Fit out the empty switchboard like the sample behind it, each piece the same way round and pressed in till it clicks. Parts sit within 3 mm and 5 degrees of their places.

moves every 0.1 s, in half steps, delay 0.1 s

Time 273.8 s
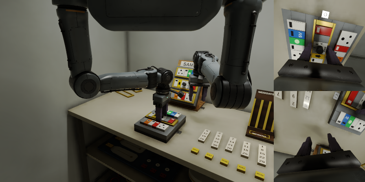C520 R578596468500600500401500511055e569550378 L531613455500600500441500419049e453551410

L500494500
hold
hold
L500500500
hold
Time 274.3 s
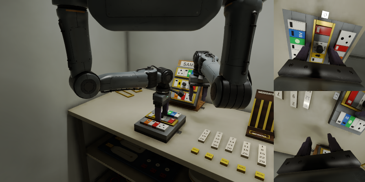C520 R578595468500600500401500511055e569550378 L531613455500600500441500419062e452551410

hold
L500506500
L500512500
L500512500
L500508500
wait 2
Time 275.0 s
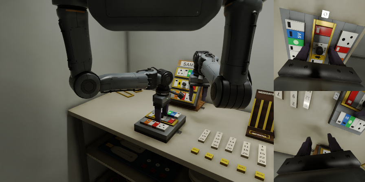C520 R578595468500600500401500511055e569550378 L531615455500600500441500419062e452551410

L500500500502500500460
L500500500500500500460
L500500500500500500460
hold
hold
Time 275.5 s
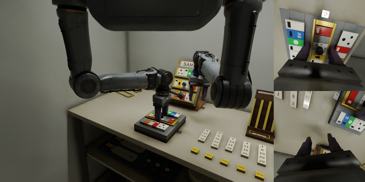C520 R578595468500600500401500511055e569549378 L531615455500600500441500419062e452551410

L500500500500500500490
L500500500500500500490
L500500500500500500490
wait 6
L500498500
hold
hold
hold
L500494500
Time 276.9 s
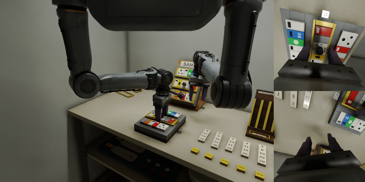C520 R578596468500600500401500511055e569549378 L531615455500600501441500419058e452551410

L500488500
L500488500
L500492500
hold
hold
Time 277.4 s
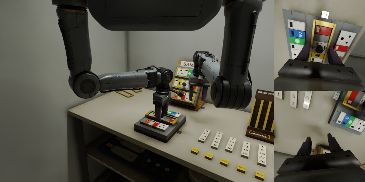C520 R578596468500600500401500511055e569549378 L531612455500600501441501419058e452551410

L502504500
L500510500
L500512500
L500510500
hold
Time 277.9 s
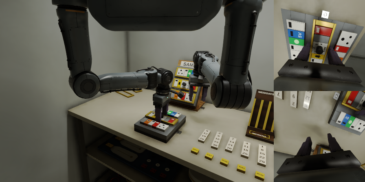C520 R578596468500600500401500511055e569549378 L531614455500600501441500419058e452551410

L500502500
hold
hold
hold
L500494500
L500486500
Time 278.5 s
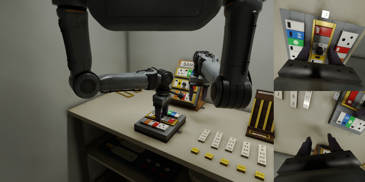C520 R578596468500600500401500511055e569549378 L531615455500600501441500419058e452551410

L500476500
L500470500
L500474500
L500484500
L500492500
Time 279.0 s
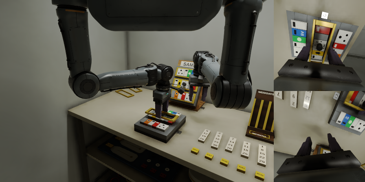C520 R578596468500600500401500511055e569549378 L531608455500600501441501419058e452551410

hold
hold
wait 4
L498510498508500496500
L498520498516500489500
L496520498
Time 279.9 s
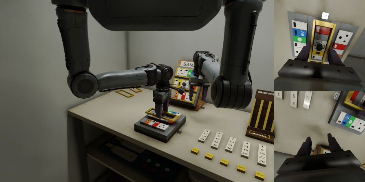C520 R578595468500600500401500511055e569549378 L531609454502600505441505419058e450551411

L498512500
L506506504
L506504508
L504504508494500506500
L504504508488500508500
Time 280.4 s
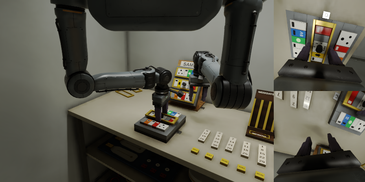C520 R578596468500600500401500511055e569549378 L531612455503600506441507419058e447551412

L504504504492500506500
L504504504
L502502504
hold
L502500504
hold
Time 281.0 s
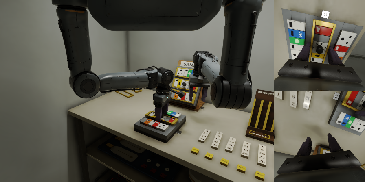C520 R578596468500600500401500511055e569549378 L531613455499600501441500419058e452551411

L502502504
L502508502
L500516500
L500524500
L500526500
L500528500
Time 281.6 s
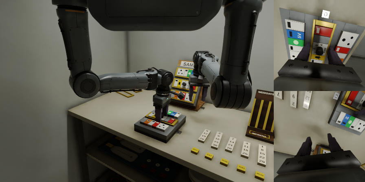C520 R578595468500600500401500511055e569549378 L531615455499600501441501419058e452551411

hold
L500518500
L500510500
L500508500
hold
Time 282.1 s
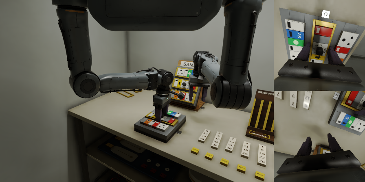C520 R578596468500600500401500511055e569550378 L531615455499600501441500419058e452551411

hold
L500502500
L500498500
hold
hold
L500498502
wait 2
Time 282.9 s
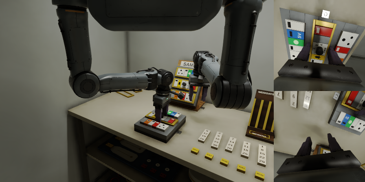C520 R578595468500600500401500511055e569550378 L531615455499600501441501419058e452551411

hold
L500504500
L500510500
L500518500
L500526500
L500534500
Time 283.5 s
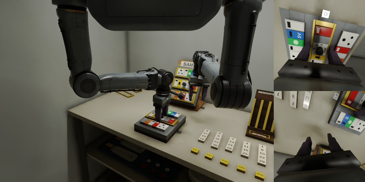C520 R578596468500600500401500511055e569549378 L531615455499600501441500419058e452551411

L500540500
hold
L500540500
hold
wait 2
L500520500
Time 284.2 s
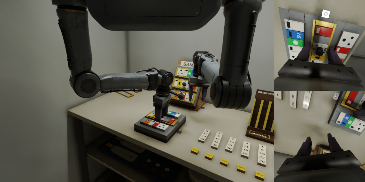C520 R577596468500600500401500511055e569549378 L531615455499600501441500419058e453551411

L500506500
L500502500
hold
hold
hold
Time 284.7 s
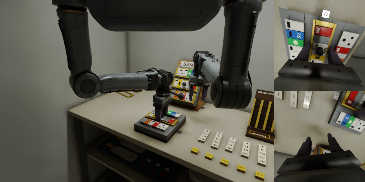C520 R578595468500600500401500511055e569550379 L531615455499600501441500419058e452552411

L500500502
L500498502
hold
L502498500
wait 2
L500488502
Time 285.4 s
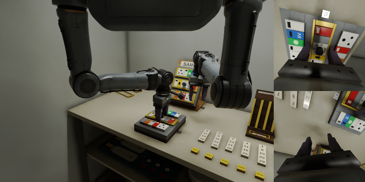C520 R578595468500600500401500511055e569550378 L531615455499600501441501419058e452551411

L500474500
L500454498
L496438494
L483432479e487500478
L473438463e475500471
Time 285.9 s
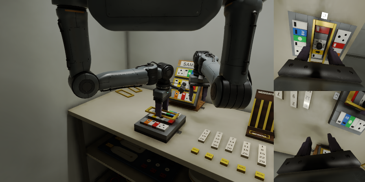C520 R578595468500600500401500511055e569549378 L531605454500600502441501419058e451551411

L462474449
L460514445
L468548455500500502500
L479562471
L490552488
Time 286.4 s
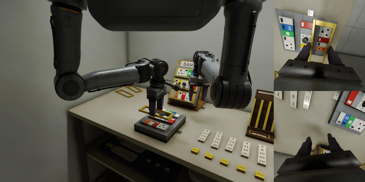C520 R578596468500600500401500511055e569550378 L522602442499600502441501419058e440550405

L498532496
L500516498
L500504500
hold
hold
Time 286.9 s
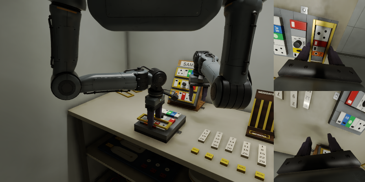C520 R578595468500600500401500511055e569550378 L520610440499600502441501419058e437550405

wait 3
L500504498508500494500
L498508496514500488500
L494512498510500492500
L498512500
L508506504
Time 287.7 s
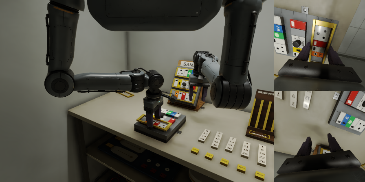C520 R578596468500600500401500511055e569550378 L520612440504600508442509419058e431549409

L508506508500498502500
L506504510494500506500
L504504508486498508500
L504504506492498506500
L502504504
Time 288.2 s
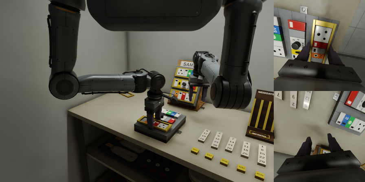C520 R578596468500600500401500511055e569550378 L520613440500600502441501419058e437550405

hold
hold
L502500504
hold
L502502504
L502508502
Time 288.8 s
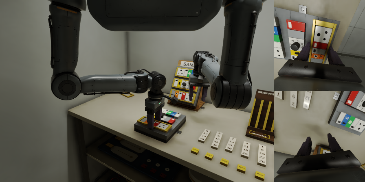C520 R578596468500600500401500511055e569550378 L520614440499600501441500419058e438550405

L500516502
L500524502
L500532502
L500534500
L500530502
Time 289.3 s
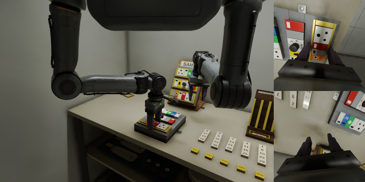C520 R577596468500600500401500511055e569549378 L520615440499600501441500419058e438550405

L500520502
L500512502
L500510502
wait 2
L500504502
L500500502
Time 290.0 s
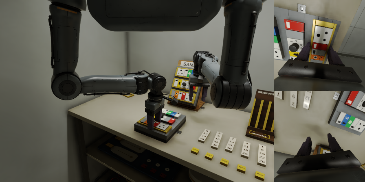C520 R578596468500600500401500511055e569550378 L520615440499600501441500419058e438550405

L500498502
hold
hold
L500498502500500498510
L500498502500500498504
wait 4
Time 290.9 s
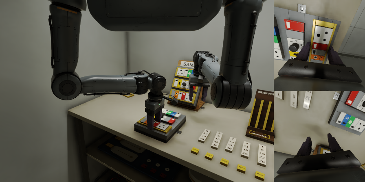C520 R578595468500600500401500511055e569550378 L520615440499600501441500419062e438550405

R500500488 L500494498
R501500470 L500482500
R500502442 L494468504
R499502412 L480454513
R499500408500500498500 L457454528
